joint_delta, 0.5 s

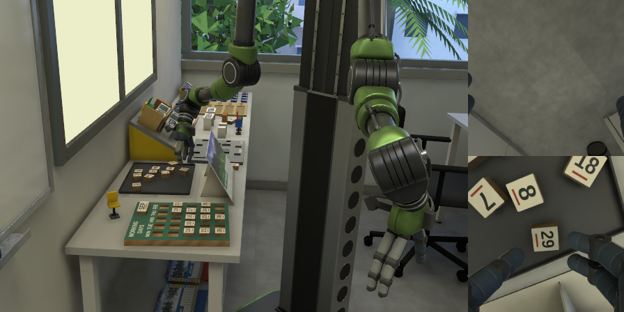R joints 95 -4 73 33 -93 52, 116 -508 66, 0 -1 -100, -89 -46 0, 38, tips 0 -28 146, 12 27 147, -12 27 147. L joints 41 32 53 -28 -115 -46, 442 594 234, 0 0 -100, -100 0 0, 126, tips 0 75 145, 12 -74 147, -12 -74 147. Torso joints 840. Base. Camera 1198 956 720, -64 -69 -33, -74 67 3

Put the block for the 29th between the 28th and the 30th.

R499518438499537477500t500500500i500500500m500500500 L500500501500500500500 B500500500
